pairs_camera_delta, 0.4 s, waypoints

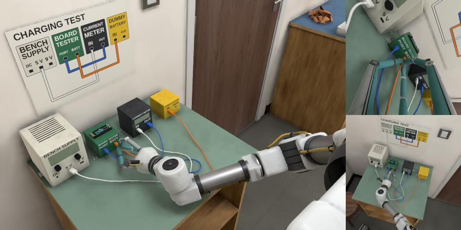R -185 113 1044, -65 -18 74, 51 -83 24, 2, tips 0 -8 199, 4 3 198, -7 4 199. Camera 1593, -1 -77 -64

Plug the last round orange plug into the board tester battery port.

position x=-7 y=-5 z=+7 rotation rx=+0.0 ry=+0.0 rz=+0.1 grip=-1 thumb thumb_x=+0 thumb_y=+4 thumb_z=-1 index index_x=-3 index_y=-2 index_z=-1 middle middle_x=+6 middle_y=-4 middle_z=-2
